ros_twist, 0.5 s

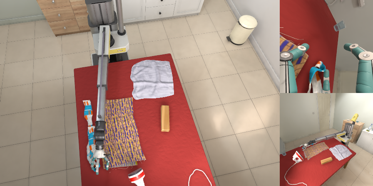R 1246 -206 53, 90 -19 -40, 1 -89 45, 104, tips 0 -60 147, 52 30 146, -52 30 147. Camera 1444 39 1603, -44 10 -89, 20 98 1

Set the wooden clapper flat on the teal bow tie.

twist: {linear: {x: 0.000, y: 0.000, z: 0.008}, angular: {x: -0.02, y: -0.02, z: 0.00}}
gripper: {position: 0.104}
thumb: {thumb_x: 0.000, thumb_y: 0.000, thumb_z: 0.000}
index: {index_x: 0.000, index_y: 0.000, index_z: 0.000}
middle: {middle_x: 0.000, middle_y: 0.000, middle_z: 0.000}
